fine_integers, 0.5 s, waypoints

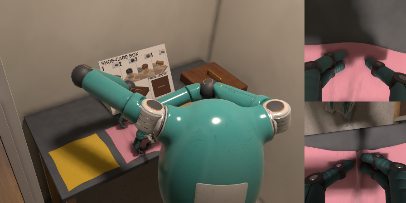R 209 242 15, -1 2 -100, -44 90 3, 11, tips 0 -11 141, 12 17 145, -12 16 145. L 389 324 17, 0 1 -100, 44 -90 -1, 34, tips 0 26 145, 12 -24 147, -12 -26 147. Base. Camera -805 304 1145, 77 -7 -63, -5 -100 5
20940,24241,1474,7001,-30543,-383,1081,0,-1127,14139,1151,1744,14452,-1152,1583,14455,38851,32395,1713,-30474,-7034,-50,3401,0,2613,14526,1152,-2414,14665,-1152,-2582,14673,0,0,0

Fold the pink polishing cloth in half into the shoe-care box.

21161,24039,1031,6988,-30556,-260,248,0,-958,14270,1151,1170,14462,-1152,959,14385,38782,32488,1400,-30458,-7042,40,358,0,1003,14011,1152,-1066,14293,-1151,-1233,14299,5,-1,-1
